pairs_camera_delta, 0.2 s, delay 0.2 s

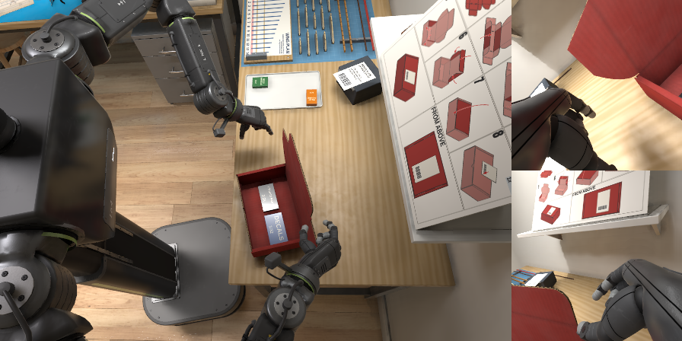R 127 118 676, -4 -49 87, 96 -26 -10, 19, tips 13 17 104, 13 61 105, 5 37 62, -8 34 56, -18 33 50. L 2 -107 956, 10 43 90, -99 13 4, 52, tips 12 5 105, 12 -83 105, 5 -37 62, -8 -34 55, -18 -33 50. Base. Camera 1723, -10 -43 -90

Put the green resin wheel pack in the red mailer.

R: position x=+0 y=+0 z=+0 rotation rx=+0.0 ry=+0.0 rz=+0.0 grip=+1 thumb thumb_x=+0 thumb_y=-1 thumb_z=+0 index index_x=+0 index_y=+0 index_z=+0 middle middle_x=+0 middle_y=+0 middle_z=+0 ring ring_x=+0 ring_y=+0 ring_z=+0 little little_x=+0 little_y=+0 little_z=+0 | L: position x=+0 y=-98 z=+52 rotation rx=+0.6 ry=+1.4 rz=+2.7 grip=+1 thumb thumb_x=+0 thumb_y=+0 thumb_z=+0 middle middle_x=+0 middle_y=+0 middle_z=+0 ring ring_x=+0 ring_y=+0 ring_z=-1 little little_x=+0 little_y=+0 little_z=+1 | base forward=+0 left=+0 turn_left=+0.0
